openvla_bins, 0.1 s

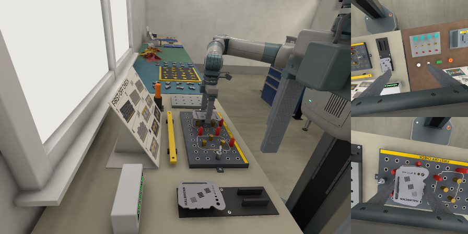R 149 -9 919, -6 87 49, 7 49 -87, 99. L 154 79 230, -6 87 49, 7 49 -87, 128. Base. Camera 485, 6 -87 -49

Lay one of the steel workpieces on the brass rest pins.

129 130 128 128 128 128 177 128 128 128 128 128 128 255 128 128 128
